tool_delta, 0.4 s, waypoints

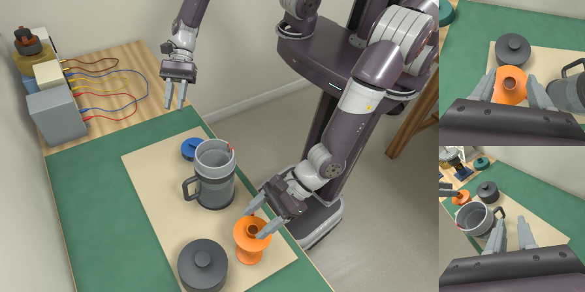R -127 579 664, -14 61 -78, -98 1 18, 24. L 88 682 357, -65 70 -29, -41 0 91, 58. Camera 1678, 0 75 66, 100 0 0

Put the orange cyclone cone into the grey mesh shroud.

R500500501 L483500527500501500500
